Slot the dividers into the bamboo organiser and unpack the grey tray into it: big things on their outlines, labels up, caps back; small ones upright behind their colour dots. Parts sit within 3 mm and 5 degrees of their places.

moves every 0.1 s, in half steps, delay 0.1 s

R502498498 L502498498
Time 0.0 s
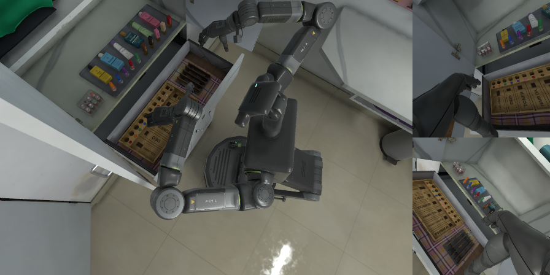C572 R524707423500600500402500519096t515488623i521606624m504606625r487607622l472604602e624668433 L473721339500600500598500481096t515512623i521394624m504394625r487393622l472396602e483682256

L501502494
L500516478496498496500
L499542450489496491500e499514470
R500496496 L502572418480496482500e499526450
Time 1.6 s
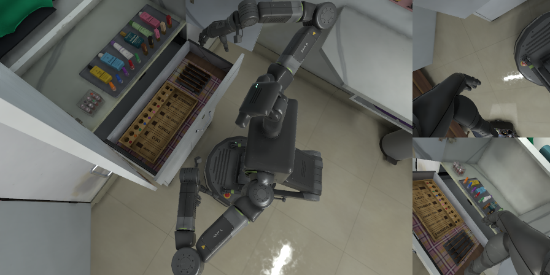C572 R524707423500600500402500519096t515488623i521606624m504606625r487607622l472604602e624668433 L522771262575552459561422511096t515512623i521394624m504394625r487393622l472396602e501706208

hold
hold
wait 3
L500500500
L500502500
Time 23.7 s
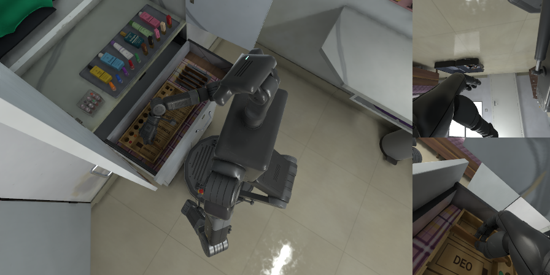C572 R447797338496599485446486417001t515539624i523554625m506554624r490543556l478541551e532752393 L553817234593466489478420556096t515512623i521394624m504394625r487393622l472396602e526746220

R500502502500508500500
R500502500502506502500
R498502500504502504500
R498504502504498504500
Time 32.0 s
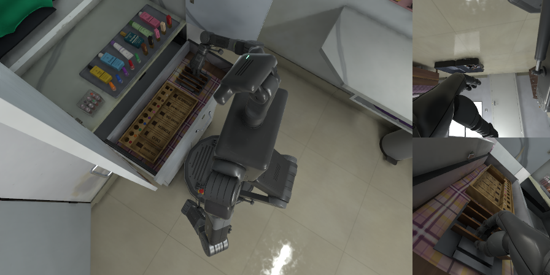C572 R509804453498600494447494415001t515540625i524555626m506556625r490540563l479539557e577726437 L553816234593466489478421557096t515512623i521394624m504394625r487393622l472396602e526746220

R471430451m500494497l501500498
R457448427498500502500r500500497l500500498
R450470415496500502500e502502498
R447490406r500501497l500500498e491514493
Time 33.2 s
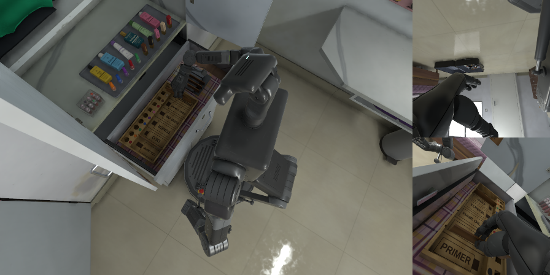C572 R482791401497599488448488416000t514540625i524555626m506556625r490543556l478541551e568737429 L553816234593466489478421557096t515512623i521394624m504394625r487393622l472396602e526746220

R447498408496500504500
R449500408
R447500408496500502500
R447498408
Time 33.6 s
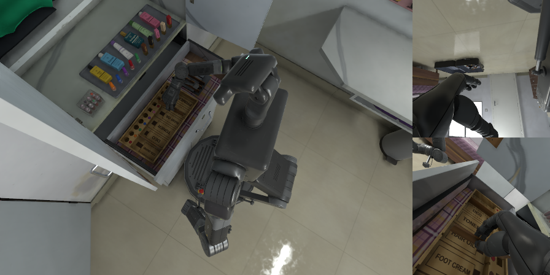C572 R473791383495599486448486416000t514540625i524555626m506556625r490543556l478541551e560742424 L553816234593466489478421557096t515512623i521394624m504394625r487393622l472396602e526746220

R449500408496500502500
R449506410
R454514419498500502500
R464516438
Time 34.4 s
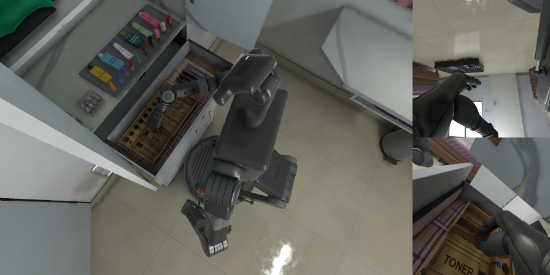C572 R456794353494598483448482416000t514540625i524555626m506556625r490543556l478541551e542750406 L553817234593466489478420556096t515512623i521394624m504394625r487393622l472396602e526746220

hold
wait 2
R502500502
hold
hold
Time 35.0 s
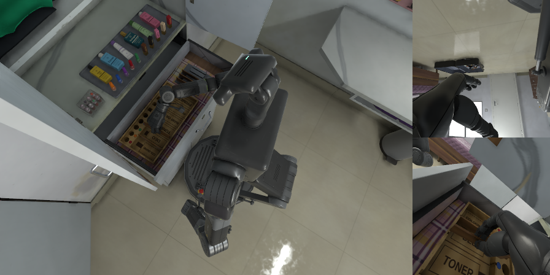C572 R456794353494598482448482416000t514540625i524555626m506556625r490543556l478541551e542750406 L553817234593466489478420556096t515512623i521394624m504394625r487393622l472396602e526746220

hold
R500502504501504494500t503513496i498492497
R498506504501506490500
R498506504501504488500
R498506504501504490500
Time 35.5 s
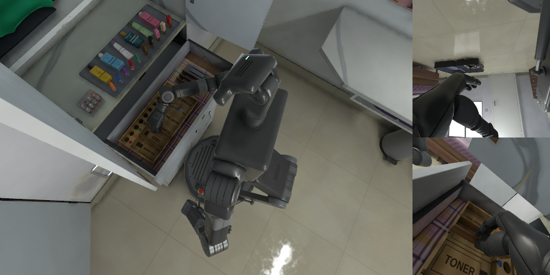C572 R456795354498599483445485418000t515540625i524555626m506556625r490543556l478541551e541750406 L553817234593466489478420556096t515512623i521394624m504394625r487393622l472396602e526746220

R498506502501502494500
R500508500
R500508500
R500510502
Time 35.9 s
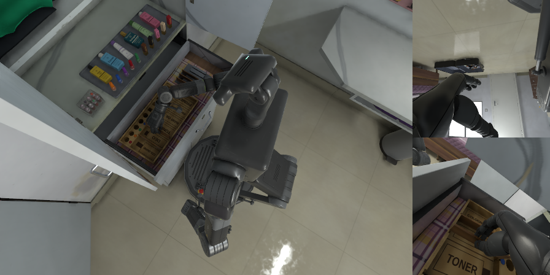C572 R456796354502599484444487418000t515540625i524555626m506556625r490543556l478541551e540750406 L553817234593466489478420556096t515512623i521394624m504394625r487393622l472396602e526746220

R500506502500504498500
R500502502500506498500
R500500500500508500500
R502502500500508500500
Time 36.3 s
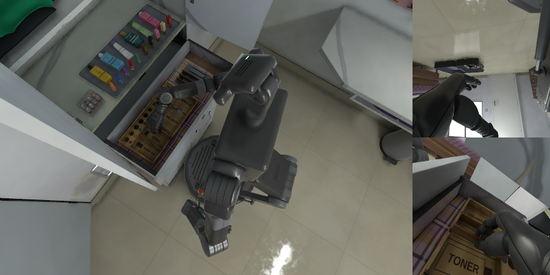C572 R456798354502599484442488419000t515540625i524555626m506556625r490543556l478541551e540750405 L553817234593466489478420556096t515512623i521394624m504394625r487393622l472396602e526746220

R502502502500508500500
R500502502500508502500
R498502502500506502500
R498504502502504502500
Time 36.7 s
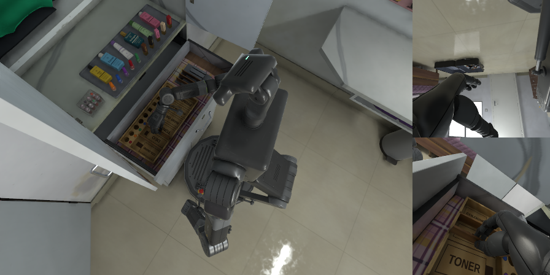C572 R456798354500599484437488423000t515540625i524555626m506556625r490543556l478541551e543751405 L553817234593466489478420556096t515512623i521394624m504394625r487393622l472396602e526746220

R498504502504498504500
R500502500504492504500
R500502504502490504500
R502502504502492502500
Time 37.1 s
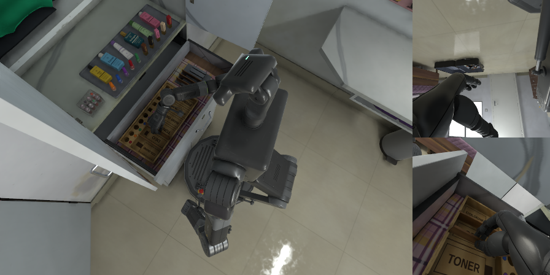C572 R456799354498599486439488422000t515540625i524555626m506556625r490543556l478541551e543751405 L553817234593466489478420556096t515512623i521394624m504394625r487393622l472396602e526746220

R502502504502494500500
R502502504502494500500
R502502504504494500500
R502502502504496498500
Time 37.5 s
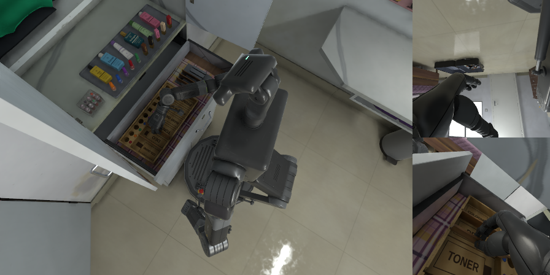C572 R456800354498599487443488418000t515540625i524555626m506556625r490543556l478541551e542750405 L553817234593466489478420556096t515512623i521394624m504394625r487393622l472396602e526746220

R498506498509500495500
R497508494511502495500
R497506494506502497500
R498502498502502498500
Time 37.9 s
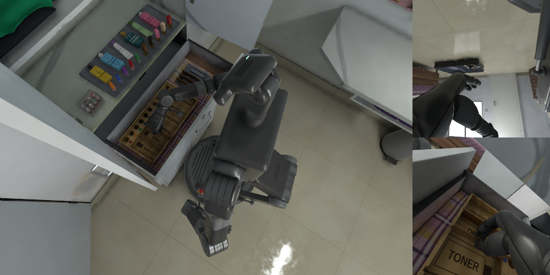C572 R456801354500600493443494418000t515540625i524555626m506556625r490543556l478541551e540750404 L553817234593466489478420556096t515512623i521394624m504394625r487393622l472396602e526746220

hold
hold
hold
hold
R498506498513500495500
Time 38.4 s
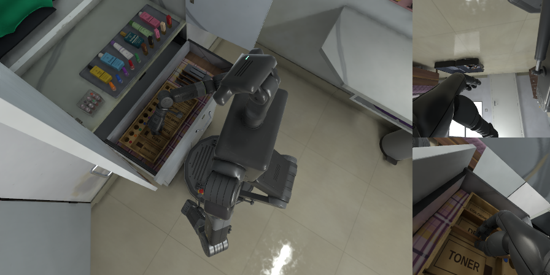C572 R456801354501600493443495418000t515540625i524555626m506556625r490543556l478541551e540750404 L553817234593466489478420556096t515512623i521394624m504394625r487393622l472396602e526746220

R497514494523500490500
R499518494519500494500
R500518498508500501500
R502518500502500504500
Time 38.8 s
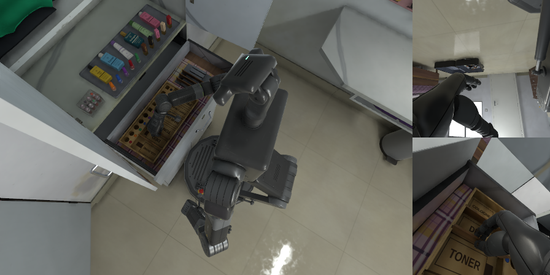C572 R456804353505600505443507418000t515540625i524555626m506556625r490543556l478541551e536750402 L553817234593466489478420556096t515512623i521394624m504394625r487393622l472396602e526746220

R502516502t502510497i498494498m500496498
Rt501503499i499498499m500499499
R500502502t500499500i500501500m500501500
Rt500499500i500501500m500501500
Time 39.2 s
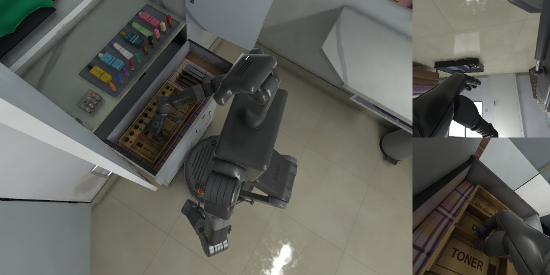C572 R456807353503600505443506418001t515539625i524555626m507556625r490543556l478541551e537750401 L553817234593466489478420556096t515512623i521394624m504394625r487393622l472396602e526746220

Rt500498500i500502500m500502500
Rt500498500i500503500m500503500
Rt500494500i500505500m500505500r500499501l500499501
Rt500494499r500499502l500499504
Rt500496499m500501500r500498506l500499503
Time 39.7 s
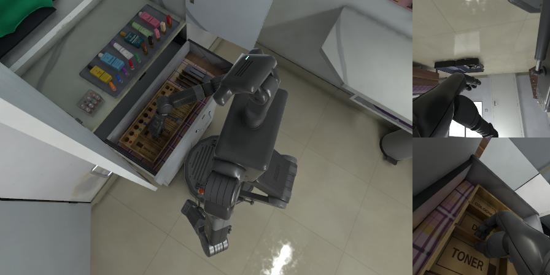C572 R456807353503600505443506418011t515534625i524560626m507561625r490542556l478541552e537750401 L553817234593466489478420556096t515512623i521394624m504394625r487393622l472396602e526746220

Rr500499504l501499506
R500494500r500499507l501499504
R500472500l501499504
R501448506m500501500r500499503
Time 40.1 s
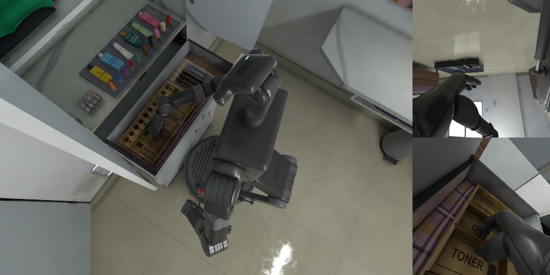C572 R456806353503600506443506418015t515532624i524561626m507561625r490541564l478539558e537750402 L553817234593466489478420556096t515512623i521394624m504394625r487393622l472396602e526746220

R515436532r500500501
R530440559498498502500r500500501
R544462581
R553484594496496500500
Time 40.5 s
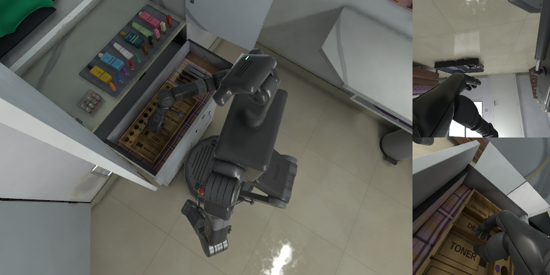C572 R459795359502600505443505418015t515532624i524561626m507562625r490540565l479539559e540748409 L553817234593466489478420556096t515512623i521394624m504394625r487393622l472396602e526746220

R554496600496496500500
R554498602496496502500
R554498600496498502500
R554496598496498500500
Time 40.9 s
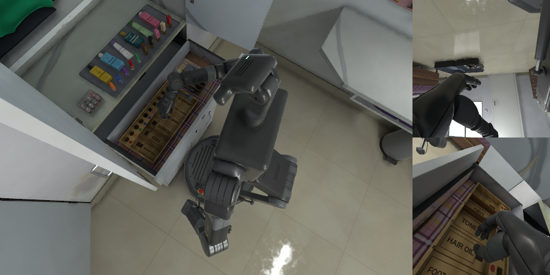C572 R472792382501600502445502416015t515532624i524561626m507562625r490540566l479539559e558741425 L553816234593466489478421556096t515512623i521394624m504394625r487393622l472396602e526746220

R554496600496496500500
R554498602496496500500
R554498600496498500500
R552496598496498500500
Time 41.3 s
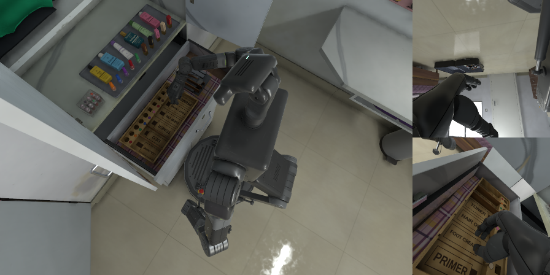C572 R482792401500600500447500415015t515532624i524561626m507562625r490540566l479539559e567734433 L553816234593466489478421556096t515512623i521394624m504394625r487393622l472396602e526746220

R552496598496496502500
R552496598
R554498600498496500500
R552502600496496500500
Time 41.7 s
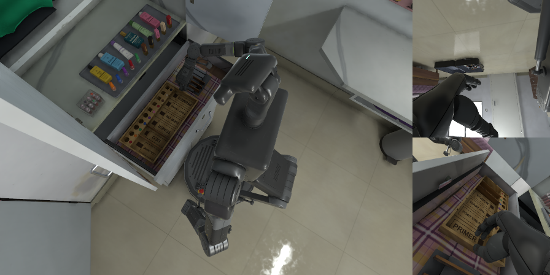C572 R493791422499600497449497414015t515532624i524561626m507562625r490540566l479539559e577725438 L553816234593466489478421557096t515512623i521394624m504394625r487393622l472396602e526746220

R551518594
R544534581498498500500
R531544553498498500500
R513542527
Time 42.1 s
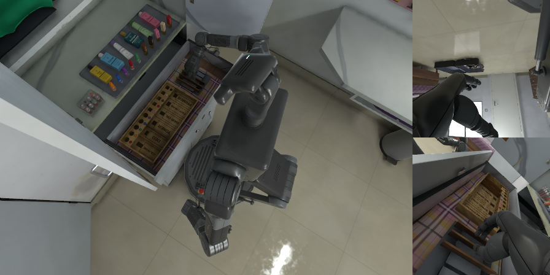C572 R505796443498600494451494413015t515532624i524561626m507562625r490540566l479539559e578723439 L553816234593466489478421557096t515512623i521394624m504394625r487393622l472396602e526746220

R503526510
hold
hold
R498500498
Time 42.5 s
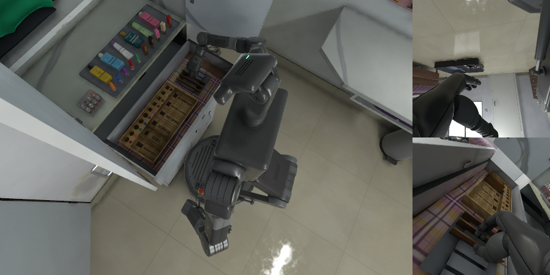C572 R506800446498600493451493413015t515532624i524561626m507562625r490540566l479539559e577725438 L553816234593466489478421557096t515512623i521394624m504394625r487393622l472396602e526746220

hold
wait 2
R496498498
hold
hold
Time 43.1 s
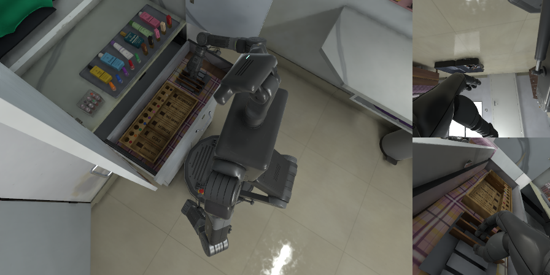C572 R505800445498600494451494413015t515532624i524561626m507562625r490540566l479539559e577725438 L553816234593466489478421557096t515512623i521394624m504394625r487393622l472396602e526746220

R498500500
hold
R498506500500502500500
R496520500500506500500
R494528499500506500500t500505500i500493499m500495500
R494530497500504500500
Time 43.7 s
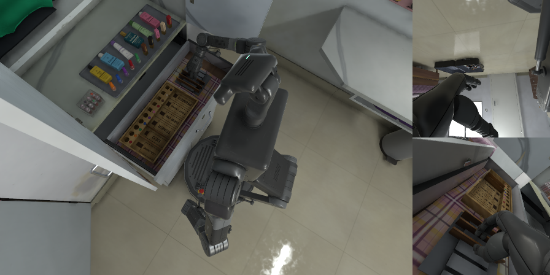C572 R505803445498600493449493414015t515532624i524561626m507562625r490540566l479539559e576727437 L553816234593466489478421557096t515512623i521394624m504394625r487393622l472396602e526746220

R498520500t500505500i500494500m500495500
R500510500t500504500i500495500m500495500
Rt500504500i500495500m500495500
Rt500499500i499499500m500495500
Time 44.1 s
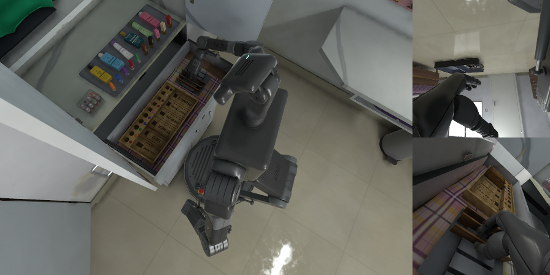C572 R505807445498600493448493415004t515537625i524555626m507556625r490540566l479539559e575729436 L553816234593466489478421557096t515512623i521394624m504394625r487393622l472396602e526746220

Rt501504499i499497499m500499500
R498488500t501509497i498496498m499499498r500500498l500501499
R498466500t501514495i499494497m499497497r500500497l501500497
R493444489r500500497l501500497
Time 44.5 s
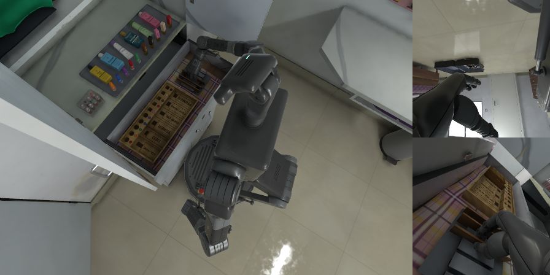C572 R505805445498600494448493415001t515537624i524553626m506554625r490540565l479539559e576727437 L553816234593466489478421557096t515512623i521394624m504394625r487393622l472396602e526746220

R483430470m500495498r500500497l501500497
R471438449498500500500i498494498r500500497
R461462428496500500500r500500497l500500498
R454484413494500499500r500500497l500500498
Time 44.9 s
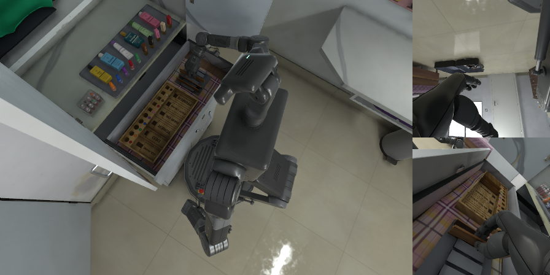C572 R502794439498600494448493415000t514538624i524553625m507555625r490540561l479539555e579723439 L553816234593466489478421557096t515512623i521394624m504394625r487393622l472396602e526746220

R449492408494500501500
R449492410494500501500t502511497m499494497r500501497l500501498
R451492409494500501500
R451494409
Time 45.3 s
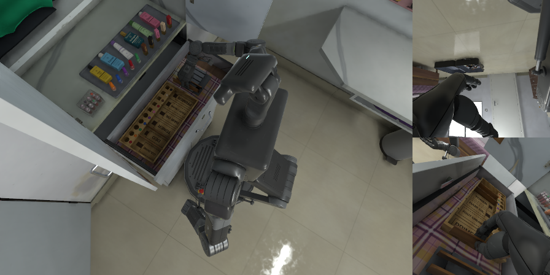C572 R492791420498599490448490415001t514538624i524553625m507554625r490540558l479540553e576728436 L553816234593466489478421557096t515512623i521394624m504394625r487393622l472396602e526746220

R451494411496500502500r499501499l500501499
R449494410494500501500
R451494411494500501500
R451494411r500501499l500501499
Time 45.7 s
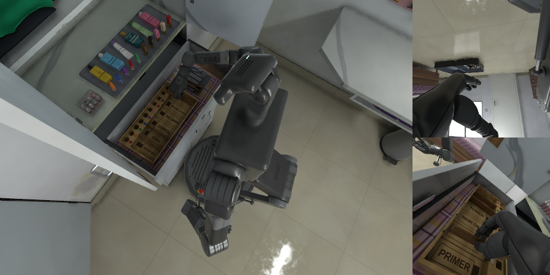C572 R482790401497599486448487416001t515538624i524553625m506554625r490542557l478541552e569735432 L553816234593466489478421557096t515512623i521394624m504394625r487393622l472396602e526746220

R451494409496500502500
R453500413494500501500
R456512417
R462522434496500502500
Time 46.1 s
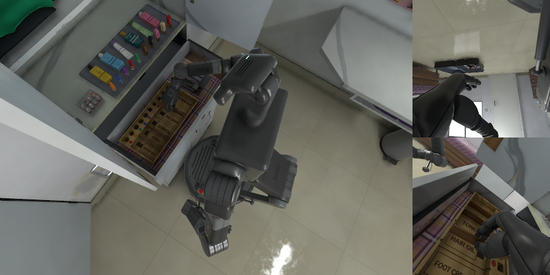C572 R472789381497598483448484416001t515538624i524553625m506554625r490542556l478542551e559741424 L553816234593466489478421556096t515512623i521394624m504394625r487393622l472396602e526746220

R476526455
R488520479
R495510491
R498504498
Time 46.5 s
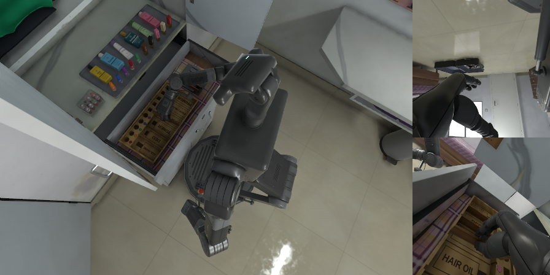C572 R467794370496598481448482416001t515538624i524553625m506554625r490542556l478542551e553746418 L553816234593466489478420556096t515512623i521394624m504394625r487393622l472396602e526746220

hold
hold
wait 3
R500498504
hold
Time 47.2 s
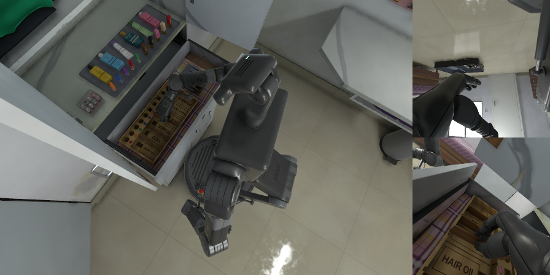C572 R467794370496598481448482416001t515538624i524553625m506554625r490542556l478542551e553746417 L553816234593466489478421556096t515512623i521394624m504394625r487393622l472396602e526746220

hold
hold
R500502502498504498500
R500506502496508496500
R498506502496508496500
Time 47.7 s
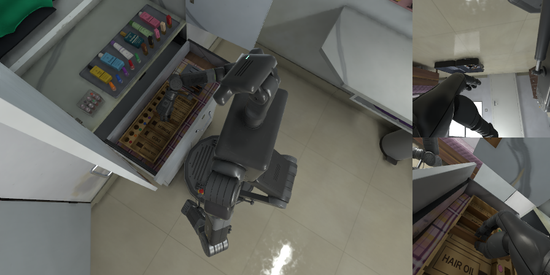C572 R467795370497598480446482418001t515538624i524553625m506554625r490542556l478542551e554746417 L553816234593466489478421556096t515512623i521394624m504394625r487393622l472396602e526746220

R498506500498506498500
R498506500
R500508500t501511496r500501500
R500510502
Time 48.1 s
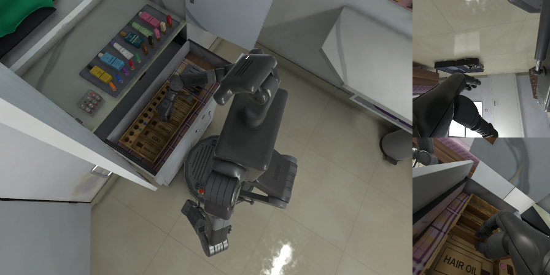C572 R467796370498598479444482420001t514538624i524553625m506554625r490543556l478542551e554747417 L553816234593466489478421556096t515512623i521394624m504394625r487393622l472396602e526746220

R500510502
R500506502498504498500
R500502500498506498500
R500500500500508500500
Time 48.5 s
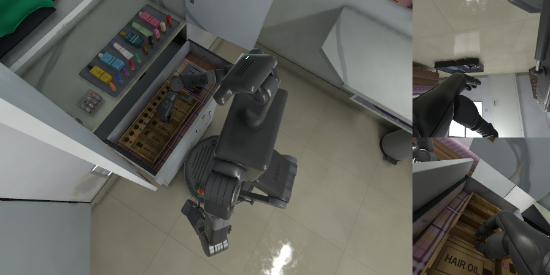C572 R467798370498598479442482421001t514538624i524553625m506554625r490543556l478542551e554747416 L553816234593466489478421556096t515512623i521394624m504394625r487393622l472396602e526746220

R500500500500508500500
R500502502500508500500
R500502502500508500500
R498504502502506502500
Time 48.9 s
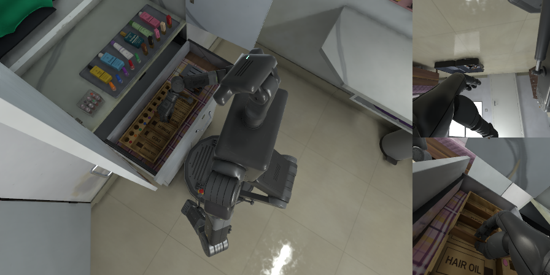C572 R467798370497598479437482425000t514538624i524552625m506554625r490543556l478542551e556748416 L553816234593466489478421556096t515512623i521394624m504394625r487393622l472396602e526746220

R498504500504504504500
R498504500504498504500
R498502500504492504500
R500502502502490502500
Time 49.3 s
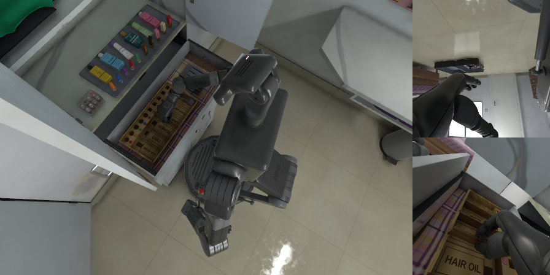C572 R467799370494598481438481423000t514538624i524552625m506554625r490543556l478542551e557748415 L553816234593466489478420556096t515512623i521394624m504394625r487393622l472396602e526746220

R500502504502492502500
R502502504502494500500
R502502504502494500500
R502502504502494500500
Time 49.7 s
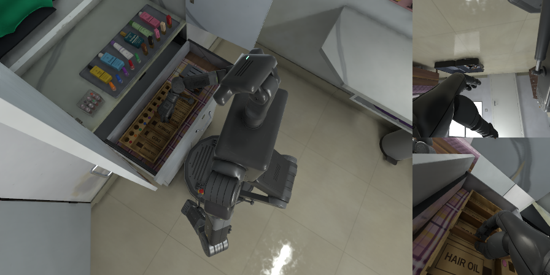C572 R467800371494598482443482420001t514538624i524553625m506554625r490543556l478542551e556747416 L553816234593466489478420556096t515512623i521394624m504394625r487393622l472396602e526746220

R500504502504496498500
R498506498509500495500
R497508494511502495500
R497506494508502497500
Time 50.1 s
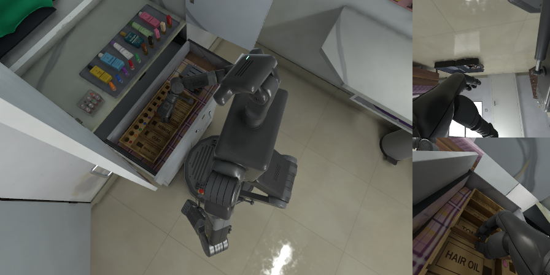C572 R467801370496599487443487419001t514538624i524553625m506554625r490543556l478542551e554747416 L553816234593466489478421556096t515512623i521394624m504394625r487393622l472396602e526746220

hold
hold
hold
R498508498511500493500
